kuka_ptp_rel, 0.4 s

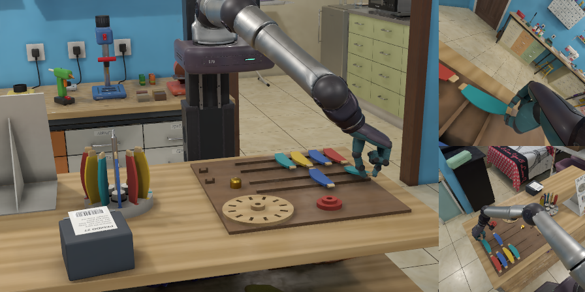R joints 1 87 40 38 -4 56 -87, 680 240 43, -2 0 -100, -1 100 0, 5, tips 15 31 124, 16 60 125, 7 44 71, -10 41 63, -21 39 57. Torso joints 829. Base. Camera 1966 -395 561, -93 20 -30, 21 98 -3

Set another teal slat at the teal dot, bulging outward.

PTP_REL {A1 1.28, A2 -9.78, A3 0.51, A4 4.44, A5 0.94, A6 4.05, A7 4.67}
GRIP(2.3)
